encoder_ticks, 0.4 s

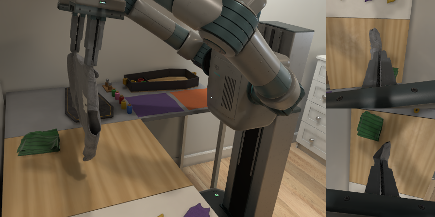R joints 123 24 -90 77 -72 104 -36, 655 -140 1156, 17 0 -99, -99 -1 -17, 4. L joints 127 21 -93 71 -68 104 -27, 654 121 1187, 17 0 -99, 97 18 17, 4. Torso joints 555. Base. Camera 804 915 1423, -38 -82 -42, -92 40 6
3443,2325,1026,2919,1232,3228,1637,4,3492,2283,985,2858,1275,3228,1738,4,555,0,0,2048

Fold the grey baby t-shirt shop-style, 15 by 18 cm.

3441,2351,1031,2989,1245,3220,1684,3,3498,2304,991,2925,1292,3224,1791,0,555,0,0,2048
